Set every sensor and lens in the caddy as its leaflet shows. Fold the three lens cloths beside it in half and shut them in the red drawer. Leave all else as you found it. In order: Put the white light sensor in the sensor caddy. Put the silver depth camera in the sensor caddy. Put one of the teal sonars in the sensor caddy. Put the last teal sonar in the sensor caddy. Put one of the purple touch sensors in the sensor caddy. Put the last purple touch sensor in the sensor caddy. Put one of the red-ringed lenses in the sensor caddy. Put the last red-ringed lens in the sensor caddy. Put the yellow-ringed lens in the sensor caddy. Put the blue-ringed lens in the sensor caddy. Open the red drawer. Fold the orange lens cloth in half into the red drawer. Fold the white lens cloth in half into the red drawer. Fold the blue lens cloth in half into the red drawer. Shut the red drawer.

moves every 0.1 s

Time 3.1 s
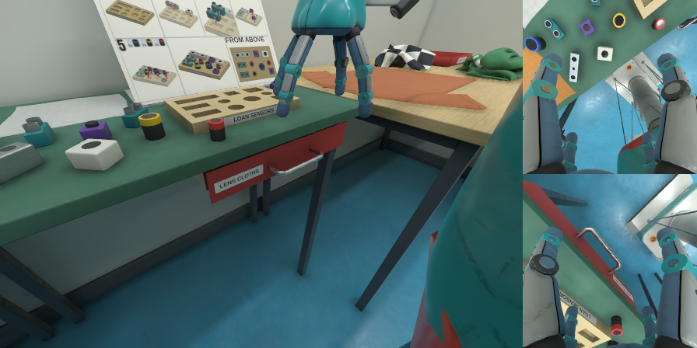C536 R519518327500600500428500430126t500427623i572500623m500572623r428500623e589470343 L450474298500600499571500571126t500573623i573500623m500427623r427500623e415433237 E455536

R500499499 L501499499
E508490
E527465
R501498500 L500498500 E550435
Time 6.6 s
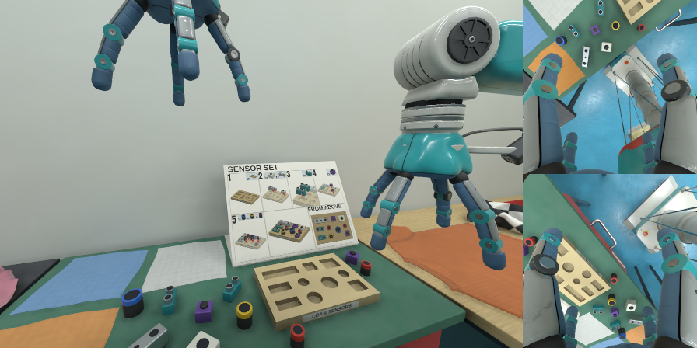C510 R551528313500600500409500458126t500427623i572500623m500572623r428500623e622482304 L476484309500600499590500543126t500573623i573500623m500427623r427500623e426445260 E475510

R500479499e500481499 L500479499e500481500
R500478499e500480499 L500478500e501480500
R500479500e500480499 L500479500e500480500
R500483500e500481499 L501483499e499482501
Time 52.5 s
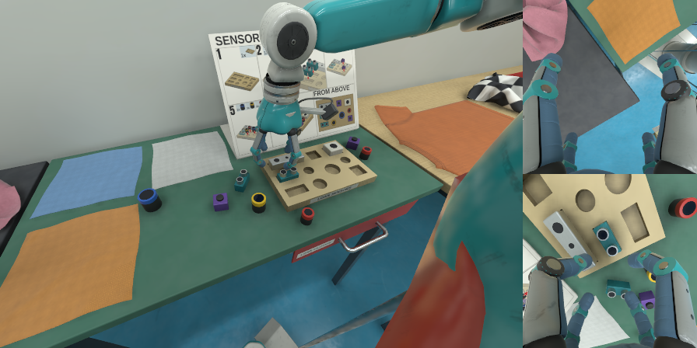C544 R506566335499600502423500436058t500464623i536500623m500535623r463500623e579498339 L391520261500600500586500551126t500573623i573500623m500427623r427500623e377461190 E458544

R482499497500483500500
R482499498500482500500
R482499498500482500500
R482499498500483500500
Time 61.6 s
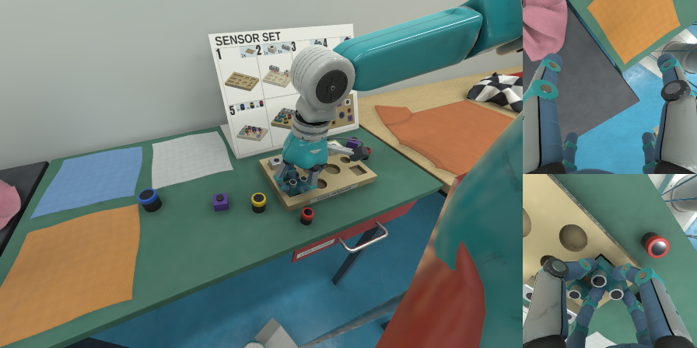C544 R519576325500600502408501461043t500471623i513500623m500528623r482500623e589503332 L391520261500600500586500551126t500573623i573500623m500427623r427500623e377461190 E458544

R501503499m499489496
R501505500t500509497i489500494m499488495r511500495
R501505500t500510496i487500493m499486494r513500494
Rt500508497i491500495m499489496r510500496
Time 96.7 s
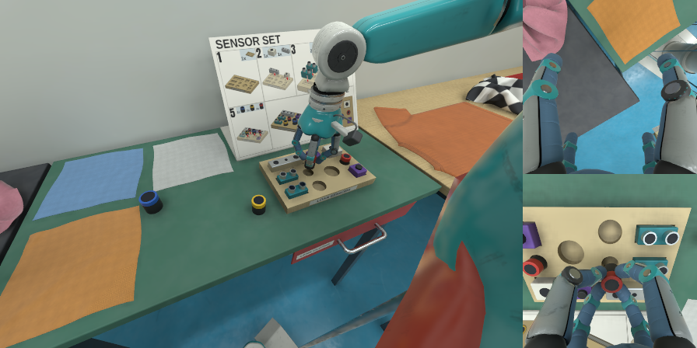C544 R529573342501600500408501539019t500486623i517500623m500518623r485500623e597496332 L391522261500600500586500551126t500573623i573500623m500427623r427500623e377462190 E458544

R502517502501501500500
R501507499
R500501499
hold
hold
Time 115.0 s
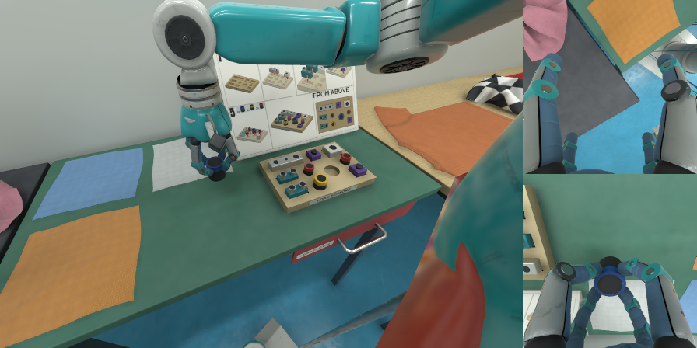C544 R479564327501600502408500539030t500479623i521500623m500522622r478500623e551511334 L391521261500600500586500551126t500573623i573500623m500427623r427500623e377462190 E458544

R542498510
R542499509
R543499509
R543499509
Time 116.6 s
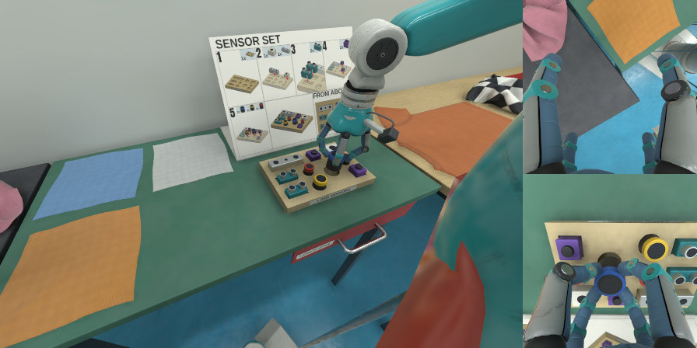C544 R544572342500600501408500539030t500479623i521500623m500522622r478500623e607487328 L391522261500600500586500551126t500573623i573500623m500427623r427500623e377462190 E458544

R500507500i482499492r517499492
Ri482499492r517499492
Ri482499492r517499493
R500499499i482499492r517499493
Ri482498492r517498493
R500499500i483498492r517498492
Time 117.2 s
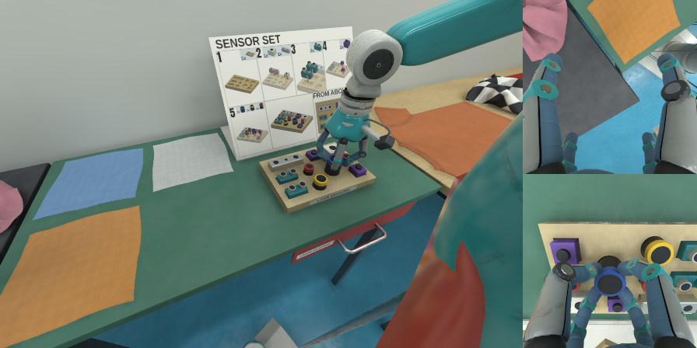C544 R543575342500600501408500539030t500479623i521500623m500522622r478500623e607489327 L391522261500600500586500551126t500573623i573500623m500427623r427500623e377462190 E458544

Ri483498492r517498492
R500501501i483498492r517498492
R500502501i482498492r517498493
R500503500i482498492r517498493
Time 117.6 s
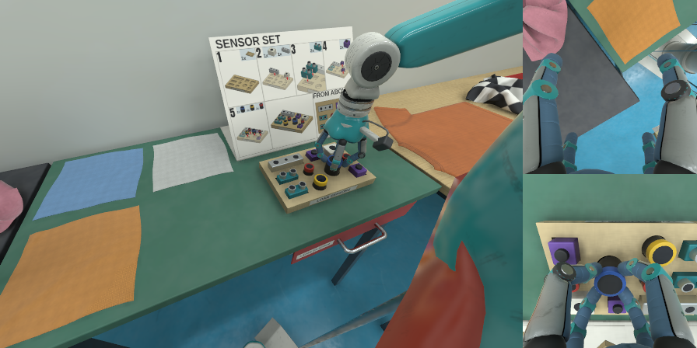C544 R543576343501600501408500539030t500479623i521500623m500522622r478500623e607490327 L391522261500600500586500551126t500573623i573500623m500427623r427500623e377462190 E458544

R501503500i482498492r517498493
R501502500i483498492r517498492
R500502499i483498492r517498492
R500502499i483498492r517498492
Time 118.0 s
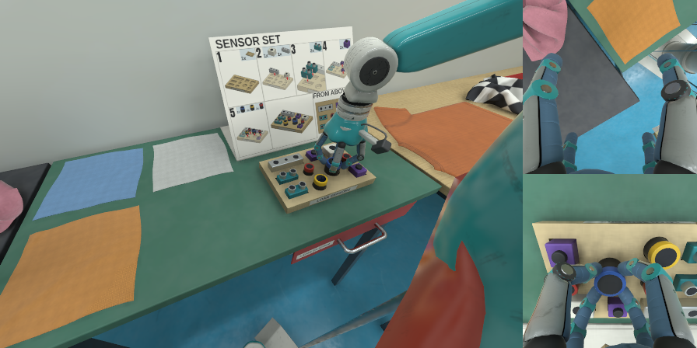C544 R543577343501600501408500539030t500479623i521500623m500522622r478500623e607491327 L391522261500600500586500551126t500573623i573500623m500427623r427500623e377462190 E458544

Ri482498492r517498493
Ri482498492r517498493
Ri482498492r517498493
Ri483498492r517498492
Ri483498492r517498492
Rt500509496i487498494m500488495r513498494
Rt500503499i495499499m500496499r505499499
Rt500499500i501500500m500501500r499500500
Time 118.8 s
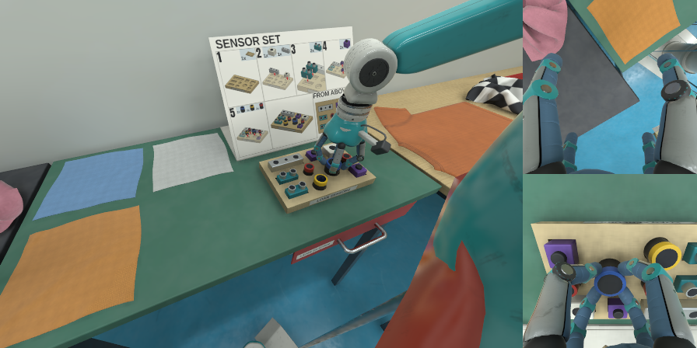C544 R543578343501600501408500539031t500479623i522500623m500523623r477500623e606491327 L391522261500600500586500551126t500573623i573500623m500427623r427500623e377462190 E458544

Rt500498500i502500500m500502500r498500500
Rt500497500i503500500m500503500r497500500
Rt500496500i504500500m500504500r496500500
Rt500495500i506500500m500505500r495500500
Rt500496500m500503500
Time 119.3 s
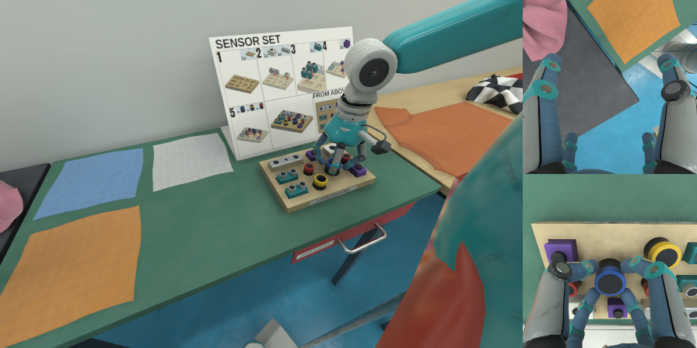C544 R543578343501600501408500539040t500474623i526500624m500527623r473500623e606491327 L391522261500600500586500551126t500573623i573500623m500427623r427500623e377462190 E458544

Rt500497500
hold
hold
hold
R500492500
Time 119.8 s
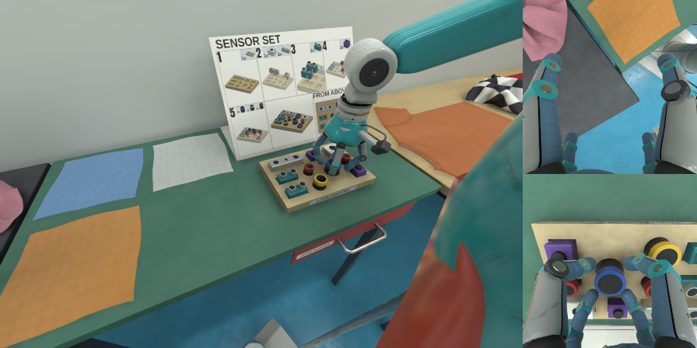C544 R543577343501600501408500539045t500470623i530500624m500529623r470500623e606491327 L391522261500600500586500551126t500573623i573500623m500427623r427500623e377462190 E458544

R500483499
R499470499500499500500
R496463498500496500500
R488465496500491500500
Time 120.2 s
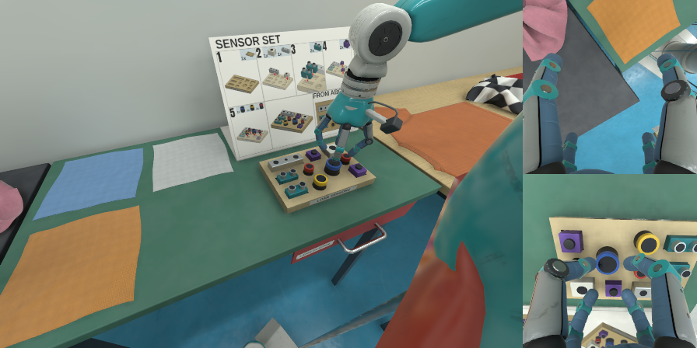C544 R542565342500600502406500535045t500470623i530500624m500529623r470500623e608484329 L391522261500600500586500551126t500573623i573500623m500427623r427500623e377462190 E458544

R481471493500486500500
R478479492500484500500
R477484492500483500500
R477485491500483500500
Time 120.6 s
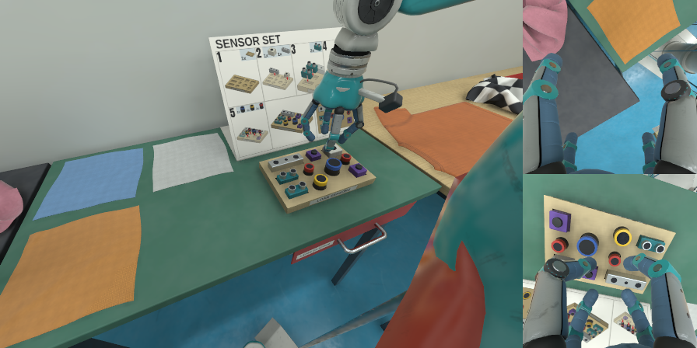C544 R532556339500600501401500511045t500470623i530500624m500529623r470500623e603484332 L391522261500600500586500551126t500573623i573500623m500427623r427500623e377462190 E458544

R477485492500483500500
R476486492500484500500
R476486492500484500500
R477486492500483500500
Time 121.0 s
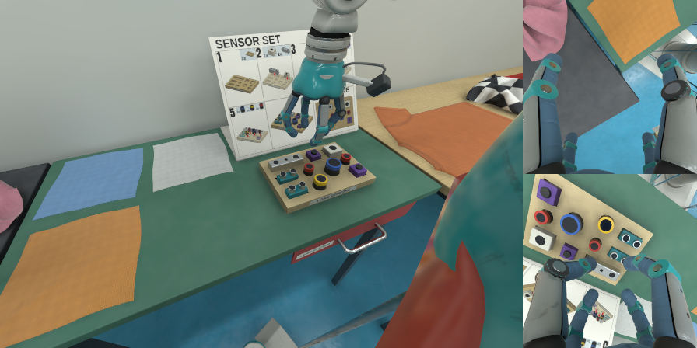C544 R521550335500600501401500486045t500470623i530500624m500529623r470500623e595487336 L391522261500600500586500551126t500573623i573500623m500427623r427500623e377462190 E458544

R477485492500483500500
R477485492500483500500
R477486492500483500500
R477486491500484500500
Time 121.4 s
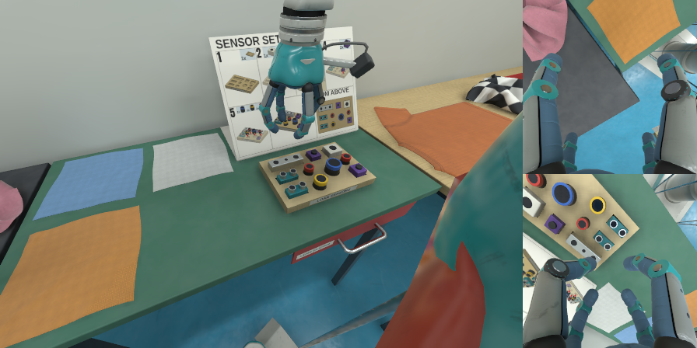C544 R511544332500600501408500461045t500470623i530500624m500529623r470500623e585489340 L391522261500600500586500551126t500573623i573500623m500427623r427500623e377462190 E458544

R477485491500484500500
R476485492500483500500
R476485492500483500500
R477486492500483500500
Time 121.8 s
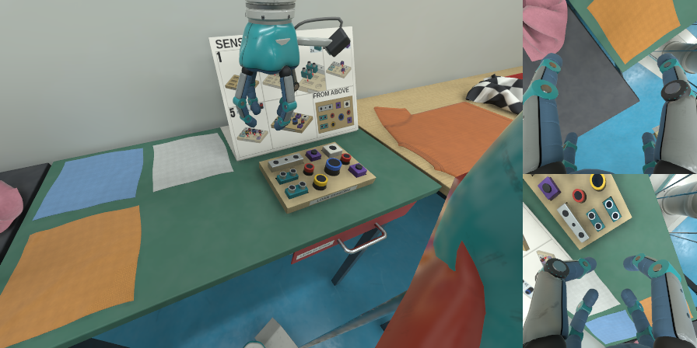C544 R501538328500600501421500439045t500470623i530500624m500529623r470500623e573490343 L391522261500600500586500551126t500573623i573500623m500427623r427500623e377462190 E458544

R479487492500484500500
R483489494500488500500
R489492496500492500500
R495495497
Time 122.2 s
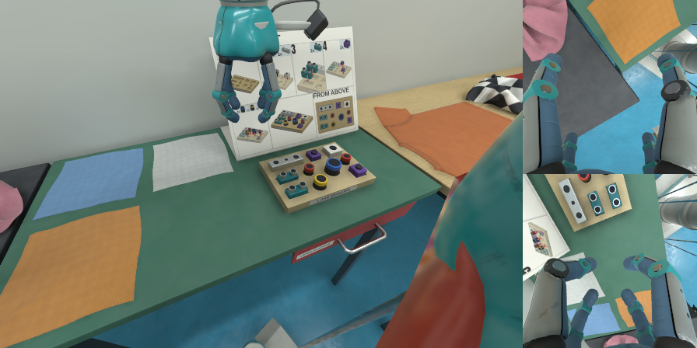C544 R494535326500600501432500427045t500470623i530500624m500529623r470500623e564489345 L391522261500600500586500551126t500573623i573500623m500427623r427500623e377462190 E458544

hold
hold
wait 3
R501500500
hold
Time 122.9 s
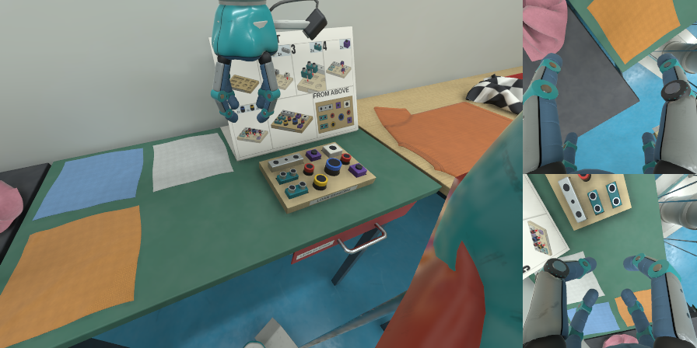C544 R494535326500600501432500427045t500470623i530500624m500529623r470500623e563489345 L391522261500600500586500551126t500573623i573500623m500427623r427500623e377462190 E458544

hold
hold
B500500498
B501500493
B501500484
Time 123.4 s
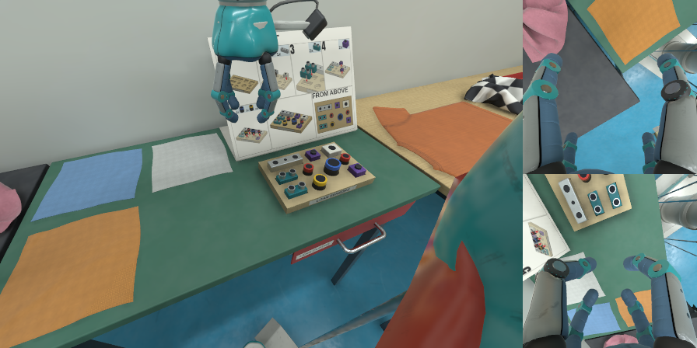C544 R494535326500600501432500427045t500470623i530500624m500529623r470500623e563489345 L391522261500600500586500551126t500573623i573500623m500427623r427500623e377462190 E458544

B502500474
L502498500 B503499466
R502499499 B503498461
B503496455
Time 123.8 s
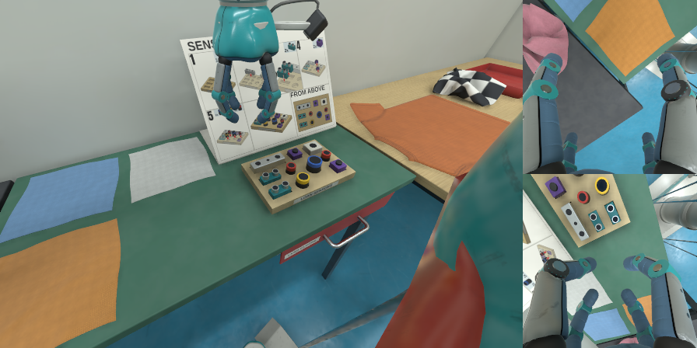C544 R494535326500600501432500427045t500470623i530500624m500529623r470500623e562489346 L391522261500600500586500551126t500573623i573500623m500427623r427500623e378462188 E458544

B504495448
L501499500500501500500 B505493443
R500499501 B506491439
B506489436
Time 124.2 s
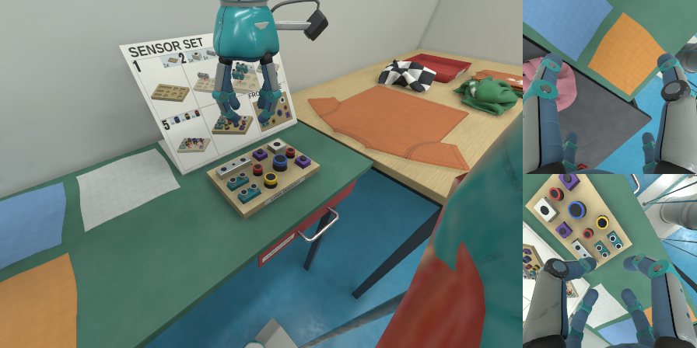C544 R494535326500600501432500427045t500470623i530500624m500529623r470500623e564489345 L392522261500600500586500550126t500573623i573500623m500427623r427500623e377462191 E458544

L500499501 B506487436
B506485434
R501499500 B506482432
B506479430
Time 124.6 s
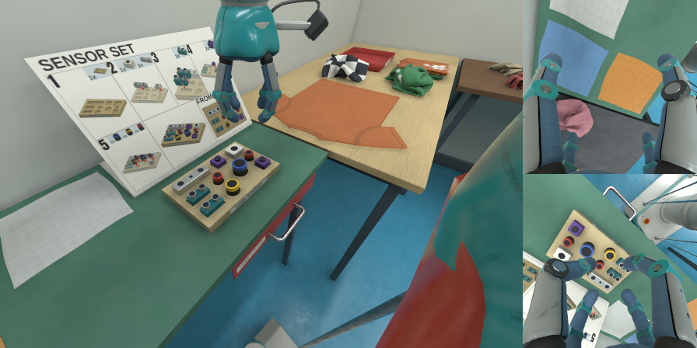C544 R494535326500600501431500427045t500470623i530500624m500529623r470500623e560489346 L392522261500600500586500550126t500573623i573500623m500427623r427500623e379462186 E458544

B507477429
B508474434
B508471438
L501499500 B510468438
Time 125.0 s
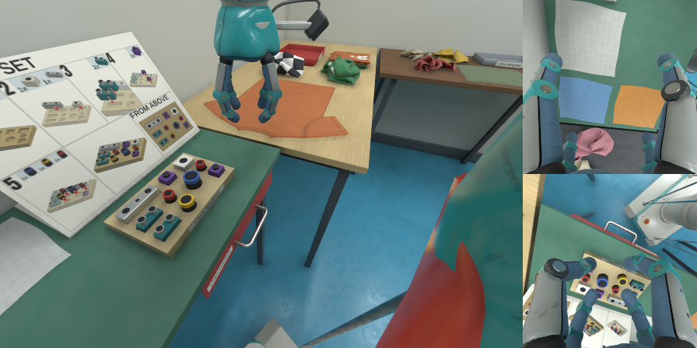C544 R494535326500600501432500427045t500470623i530500624m500529623r470500623e561489346 L392522261500600500586500550126t500573623i573500623m500427623r427500623e378462187 E458544

B511465441
B511464446
B511462450
R500498499 B511459457
